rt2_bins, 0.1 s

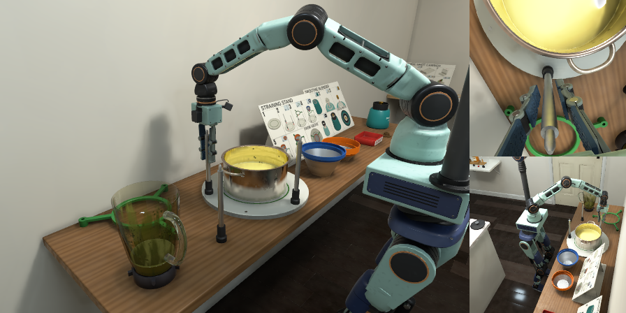R 617 229 151, 0 1 -100, -99 11 1, 31. Base. Camera -152 932 564, 63 -68 -37, -74 -67 0

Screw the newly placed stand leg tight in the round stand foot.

0 128 128 128 128 128 170 198 128 128 128
